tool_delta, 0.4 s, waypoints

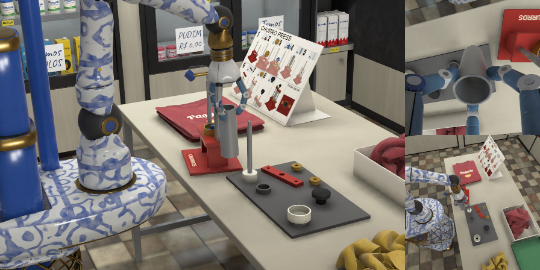R 42 625 1710, 6 100 0, 35 -2 94, 43, tips 0 -29 146, 26 15 146, -26 16 146. Camera 851, -1 37 93, 100 4 0

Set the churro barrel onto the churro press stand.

R628563454498498500485t500516494i481488491m520488491
